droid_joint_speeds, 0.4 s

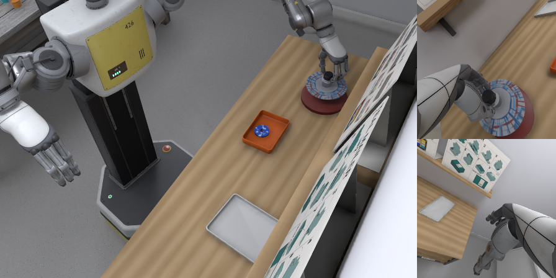R joints 59 116 -28 109 -71 77 -157, 443 -409 496, 0 0 -100, 100 0 0, 104, tips 9 -10 133, 25 112 135, 7 113 135, -11 113 131. L joints 35 96 -57 108 78 -30 20, 574 545 127, -1 0 -100, -98 21 1, 40, tips 14 -23 134, 25 -79 135, 7 -79 135, -11 -79 132. Torso joints 727. Base. Camera 1070 -522 1187, -46 41 -78, 73 68 -7

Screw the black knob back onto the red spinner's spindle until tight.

[-0.01, 0.00, 0.00, 0.00, 0.00, -0.01, 0.00, 0.00, 0.000, 0.000, 0.000, 0.000, 0.000, 0.000, 0.000, 0.000, 0.000, 0.000, 0.000, 0.000, -0.26, -0.21, 0.29, 0.25, -1.30, -1.07, 2.31, 0.62, 0.000, 0.000, 0.000, 0.000, 0.000, 0.000, 0.000, 0.000, 0.000, 0.000, 0.000, 0.000, 0.001, 0.000, 0.000, 0.000]
